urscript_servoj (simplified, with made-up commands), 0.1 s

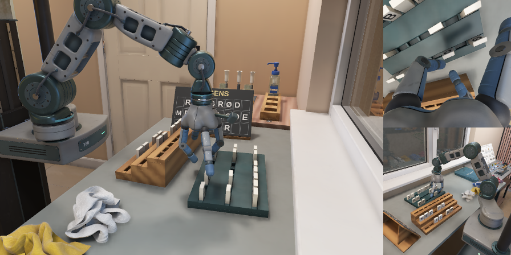R joints 53 -63 30 95 1 55 168, 575 -62 92, 2 0 -100, -93 -37 -1, 18, tips 0 -18 157, 124 0 138, 0 19 158, -124 0 138. Torso joints 524. Base. Camera 718 -806 449, -21 92 -33, 97 23 1
servoj([0.9258, -1.1014, 0.5182, 1.6528, 0.0122, 0.9564, 2.9302])
rq_move(227)
set_thumb([0.000, -0.018, 0.157])
set_index([0.124, 0.000, 0.138])
set_middle([0.000, 0.019, 0.158])
set_ring([-0.124, 0.000, 0.138])
set_torso([0.524])
set_base([0.000, 0.000, 0.0000])

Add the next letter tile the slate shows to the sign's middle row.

servoj([0.7434, -0.8545, 0.4732, 1.7418, 0.0005, 0.9155, 3.0057])
rq_move(226)
set_base([0.000, 0.000, -0.0004])
